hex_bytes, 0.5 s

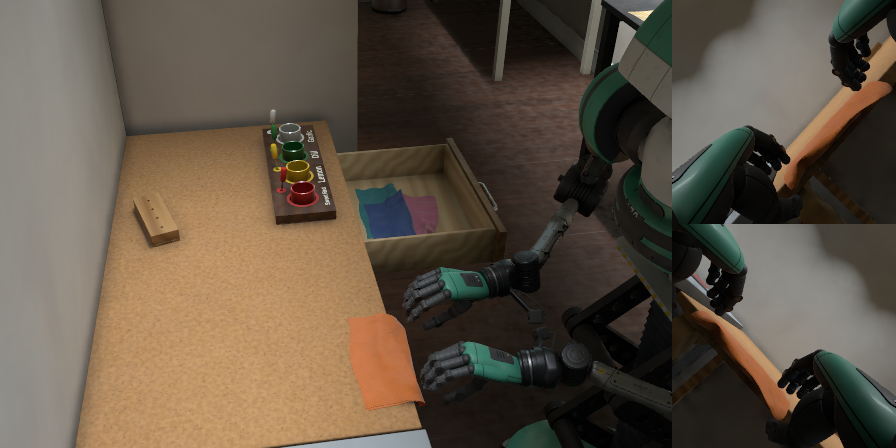R 145 954 1090, -74 67 -10, -61 -72 -33, 40, tips 15 19 124, 21 74 126, 4 74 125, -12 75 121, -28 77 109. L 159 951 917, -73 68 -10, 68 71 -16, 40, tips 15 -19 124, 21 -74 125, 4 -74 125, -13 -75 122, -28 -76 109. Base. Camera 1763, -1 56 83, 100 1 0

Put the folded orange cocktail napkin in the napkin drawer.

7DB8B69AF7407D48059578008008008008008008008008008008008008008008007D67799968D87D27EF967800800800800800800800800800800800800800800800800800800
